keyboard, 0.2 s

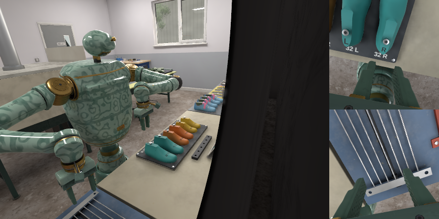R -316 483 455, 0 100 0, -65 0 -76, 60. L -133 436 855, 0 100 0, -52 0 -85, 28. Base. Camera 625, -2 37 93, 100 6 0

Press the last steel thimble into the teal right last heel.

esc
